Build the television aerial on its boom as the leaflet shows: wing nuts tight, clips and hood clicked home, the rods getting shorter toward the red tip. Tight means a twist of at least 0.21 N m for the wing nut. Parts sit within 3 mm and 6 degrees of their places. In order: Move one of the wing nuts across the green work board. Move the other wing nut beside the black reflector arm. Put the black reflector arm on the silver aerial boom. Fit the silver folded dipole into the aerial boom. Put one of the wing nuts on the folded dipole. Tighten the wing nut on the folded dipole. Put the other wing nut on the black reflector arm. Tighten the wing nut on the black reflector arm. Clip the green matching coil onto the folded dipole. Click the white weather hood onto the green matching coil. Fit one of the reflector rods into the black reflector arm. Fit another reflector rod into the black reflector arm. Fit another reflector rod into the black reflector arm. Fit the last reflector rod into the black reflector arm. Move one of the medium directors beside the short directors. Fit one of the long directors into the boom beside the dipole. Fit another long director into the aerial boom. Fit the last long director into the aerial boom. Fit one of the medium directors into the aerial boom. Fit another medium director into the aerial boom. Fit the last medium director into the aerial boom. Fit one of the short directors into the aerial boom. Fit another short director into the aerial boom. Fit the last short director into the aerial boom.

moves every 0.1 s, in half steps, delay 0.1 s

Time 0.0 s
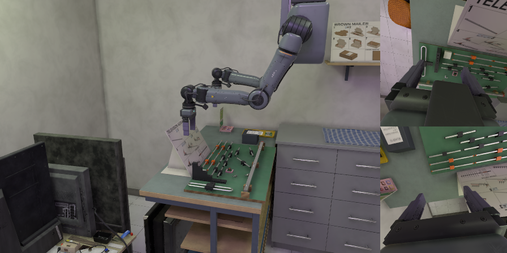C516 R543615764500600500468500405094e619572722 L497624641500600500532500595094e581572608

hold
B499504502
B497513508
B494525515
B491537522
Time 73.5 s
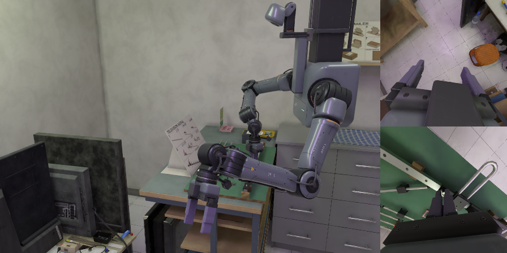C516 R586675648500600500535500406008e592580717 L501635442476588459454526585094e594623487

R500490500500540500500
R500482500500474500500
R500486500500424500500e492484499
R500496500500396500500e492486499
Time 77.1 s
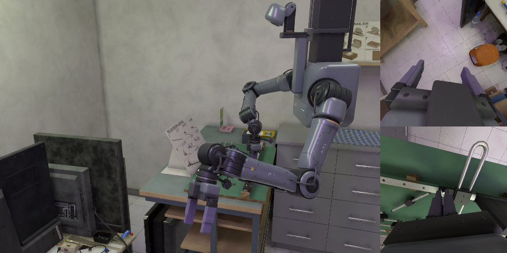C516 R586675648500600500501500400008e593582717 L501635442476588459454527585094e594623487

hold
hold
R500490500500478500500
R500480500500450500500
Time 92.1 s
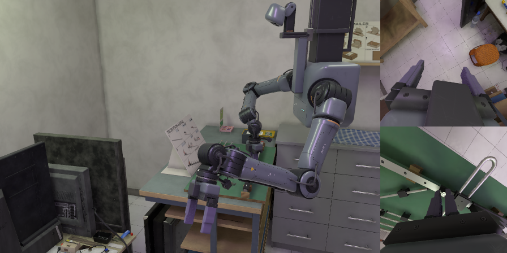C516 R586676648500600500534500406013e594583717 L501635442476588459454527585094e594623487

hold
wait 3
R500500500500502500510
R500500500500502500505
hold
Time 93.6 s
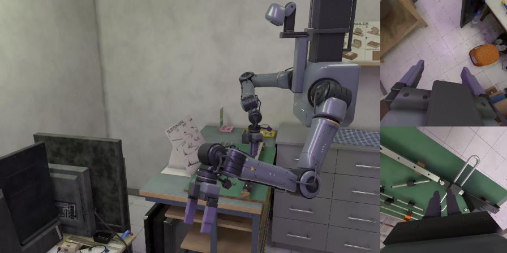C516 R583656645500600500547500411018e582559712 L501635442476588459454527585094e594624487

R458482447501414498500e443464437
R455500444500410500500e450484442
R458508443500408500500e453494439
R458512443500406500500e458498438
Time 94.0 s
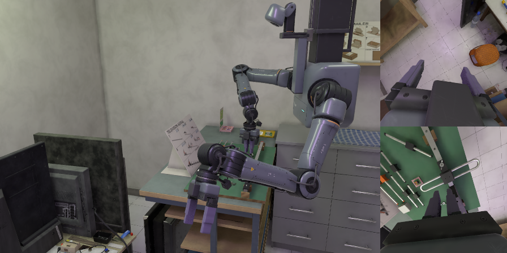C516 R574653633500600500591500459018e570554698 L501634442476588459454527585094e594623487

R456514442500406500500e462502438
R455514444500406500500e467500442
R455518444500408500500e469498441
R458528447499412502500e474512445
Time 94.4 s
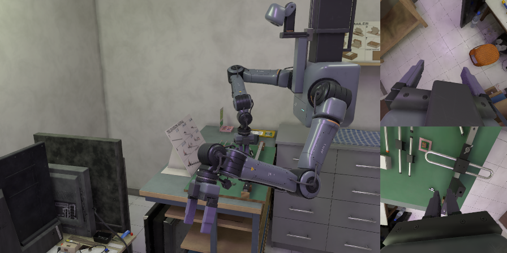C516 R565656622500600500598499522018e564554687 L501635442476588459454527585094e594624487

R461546451499416502500e478532446
R470568460500434500500e483542450 Le498504499
R483584476500460500500e489550461
R492580488497482501500e496544477
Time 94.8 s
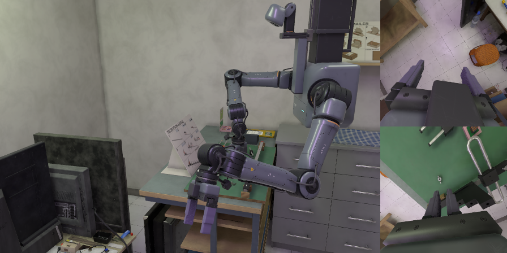C516 R557666611501600501568499574018e559560675 L501635442476588459454527585094e594624487

R497562497497494501500e501540487
R499538502
R502516501
hold
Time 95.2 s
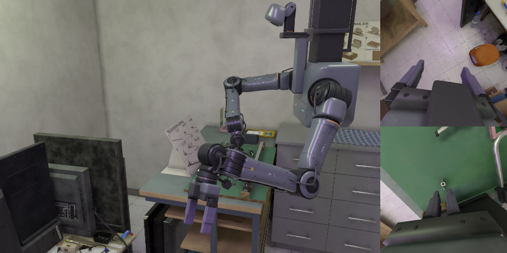C516 R556680610500600500561500579018e558569671 L501635442476588459454527585094e594624487

R500500500
hold
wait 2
R489502511
R480506518500502500500
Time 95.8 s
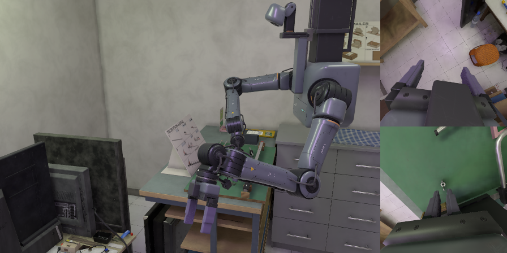C516 R556680610500600500561500579018e558569671 L501635442476588459454527585094e594624487

R483518515
R493530506
R500528500
R500516500502500501482
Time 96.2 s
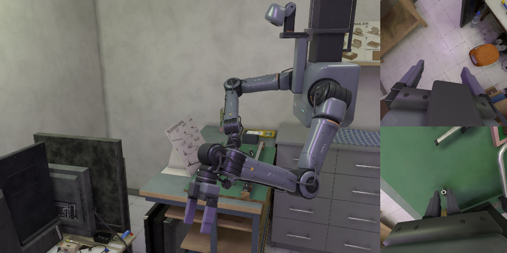C516 R553685613500600500562500579018e559572672 L501635442476588459454527585094e594624487

hold
hold
R500500500
hold
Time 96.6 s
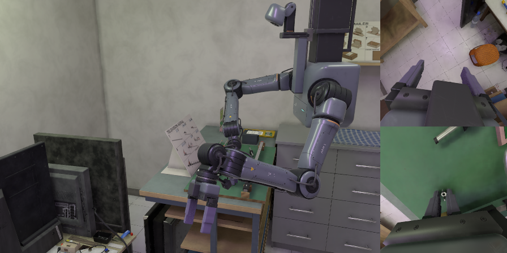C516 R553686613500600500562500579018e559572671 L501635442476588459454527585094e594624487

hold
hold
hold
R501478498500498500500
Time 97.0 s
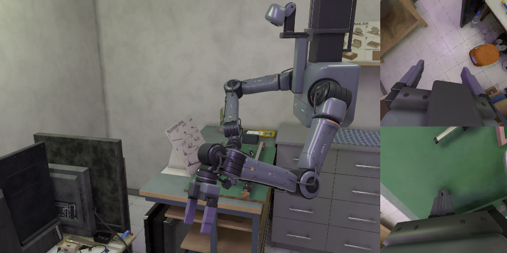C516 R553686613500600500562500579002e559572671 L501635442476588459454527585094e594624487

R501460496500488500500
R506462491500462500500
R510474485501434498500e491466479
R512482479501418498500e489462472
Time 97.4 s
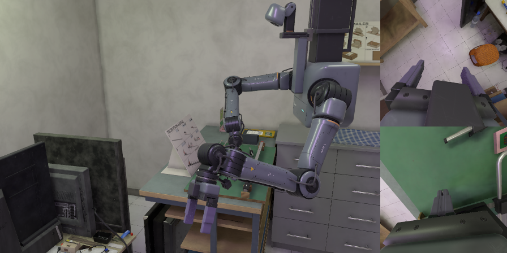C516 R554679611500600500537500593002e558566670 L501635442476588459454526585094e594624487

R513486477498412499500e490464464
R515488478500412500500
R514486480500410500500
R515486478500410500500e498492484 Le502500501
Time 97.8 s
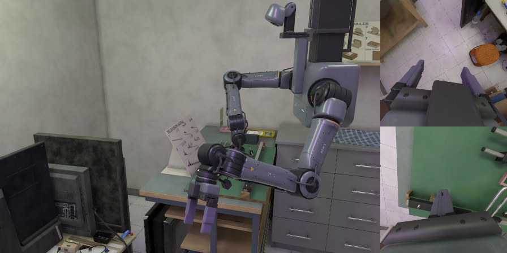C516 R557676606500600500470500595002e556558662 L501635442476588459454527585094e594624487

R515488478500410500500
R515488478498410499500
R512486479500410500500
R512486479500410500500
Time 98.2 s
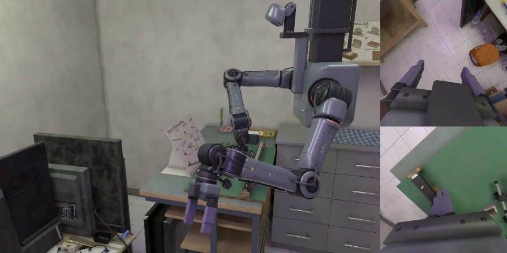C516 R560673601500600500421500561002e555556659 L501635442476588459454527585094e594623487

R515488478500412500500e499488480
R514488480500416500500e500492478
R513490484501426498500e500484478
R508498486500448500500
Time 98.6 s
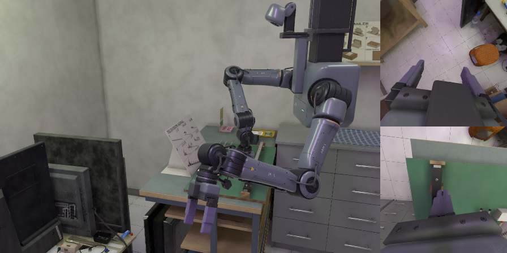C516 R563670597500600500400500499002e555552653 L501634442476588459454527585094e594624487

R505510493500470500500
R501508496500486500500
hold
R500500500
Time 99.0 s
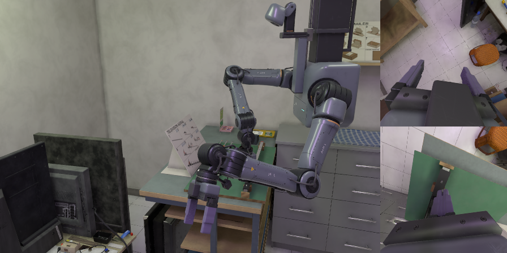C516 R564671595500600500402500479002e555551649 L501635442476588459454527585094e594623487

hold
hold
hold
hold
R505502481
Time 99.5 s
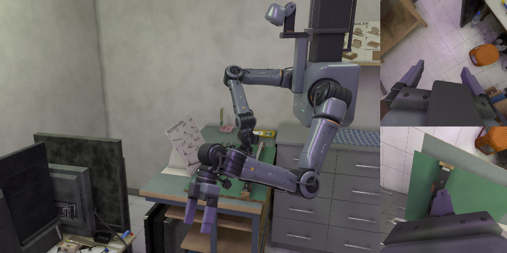C516 R564671595500600500402500479002e555551649 L501635442476588459454527585094e594623487

R508504464
R506504468500498500500
R504504484
R501506496
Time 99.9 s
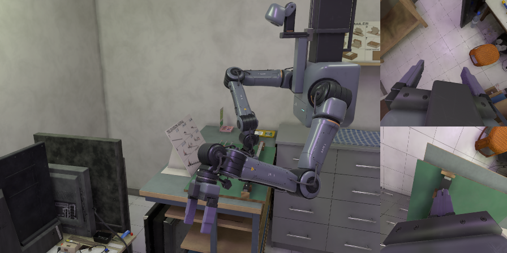C516 R566672590500600500402500478002e555553645 L501634442476588459454527585094e594623487

R498508499
R498510499
R500512500
R502508501
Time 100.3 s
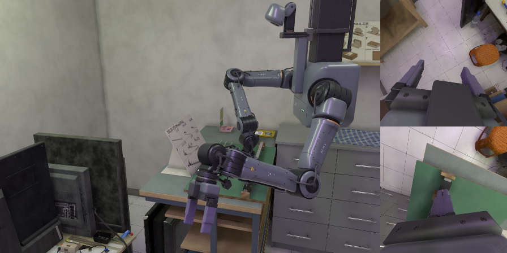C516 R565674589500600500402500478002e555555643 L501635442476588459454527585094e594623487

hold
hold
hold
R498500499500524500500
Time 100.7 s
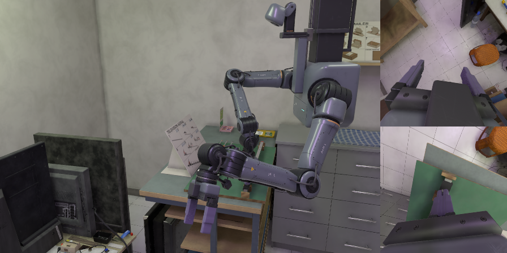C516 R566675589500600500402500478002e555555643 L501635442476588459454527585094e594623487

R498500499500552500500
R498500499500582500500
R500500500500602500500
R500500500499610502500e501532520
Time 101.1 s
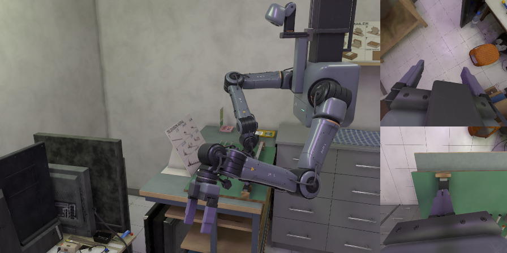C516 R566675589500600500403500526002e555559646 L501635442476588459454527585094e594623487

R500500500500614500500
R500500500500614500500
R500500500500612500500
R500500500500612500500
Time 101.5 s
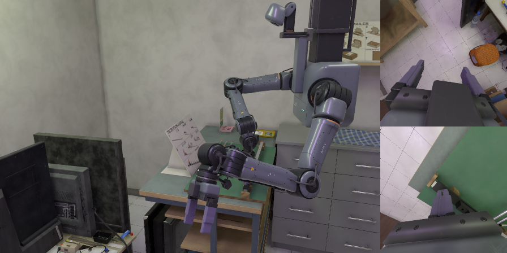C516 R566675589500600500467500594002e556569652 L501635442476588459454526585094e594623487

R500500500500614500500e506532513
R500500500500614500500
R501500498500614500500
R501500498500614500500e502510501
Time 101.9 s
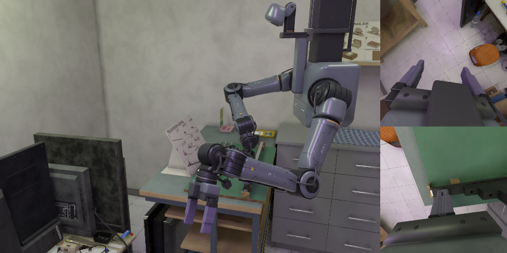C516 R566675590500600500542500591002e557574655 L501635442476588459454526585094e594623487

R498500499500612500500e500500500
R498500499500612500500e499496497
R500500500500614500500e501502498
R500500500500614500500e500498496
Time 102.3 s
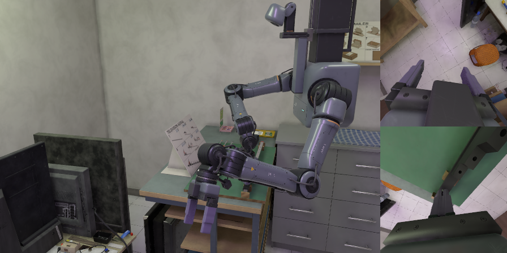C516 R566675589500600500596500527002e557576656 L501635442476588459454526585094e594624487

R500500500500614500500e501502498
R500500500500614500500e499496497
R500500500500610500500e500500500
R500500500500590500500
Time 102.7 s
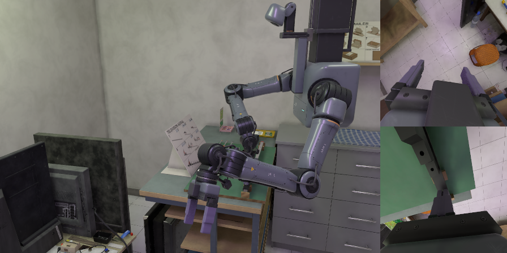C516 R566675589500600500583500444002e557576656 L501635442476588459454527585094e594624487

R498500499500564500510
R498500499500534500507
hold
R498500499500502500500
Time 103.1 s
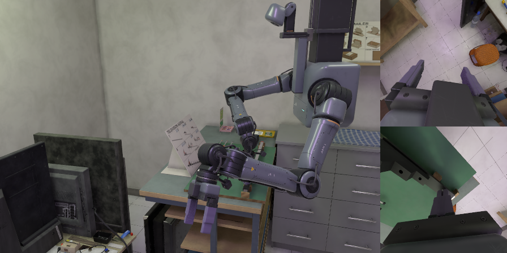C516 R565675589500600500554500416012e558579656 L501635442476588459454527585094e594623487

R502498501
R502490501
R500480500500490500500e496480500
R500484500500450500500e493472495
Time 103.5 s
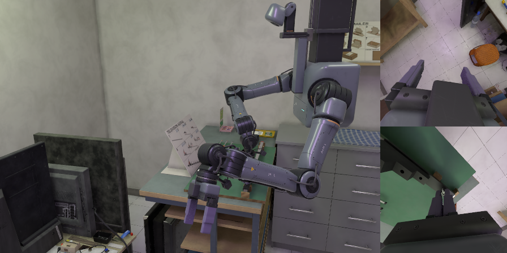C516 R566673589500600500554500416008e558578656 L501635442476588459454527585094e594623487

R500496500500406500500e493470491
R500500500501386498500
R500500500501384498500
R500500500500384500500e494464487
